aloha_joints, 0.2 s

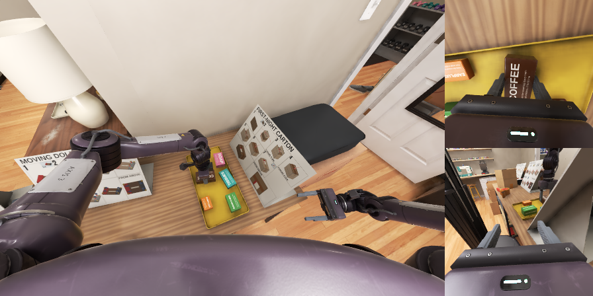R joints 64 77 -131 81 10 79 -147, 286 -329 131, -3 98 -21, 100 4 0, 80. L joints 69 21 -105 76 -63 -14 64, 463 89 28, 0 0 -100, 99 16 0, 56. Torso joints 799. Base. Head 0 54. Camera 128 -3 750, 58 0 -81, 0 -100 0
[1.201, 0.367, -1.834, 1.327, -1.101, -0.241, 1.111, 0.51, 1.109, 1.348, -2.294, 1.407, 0.168, 1.381, -2.571, 0.73, 0.799, 0.000, 0.000, 0.000, 0.002, 0.944]

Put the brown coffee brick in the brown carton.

[1.201, 0.368, -1.833, 1.331, -1.102, -0.242, 1.113, 0.48, 1.110, 1.349, -2.295, 1.408, 0.168, 1.381, -2.572, 0.73, 0.799, 0.000, 0.000, 0.000, -0.001, 0.943]
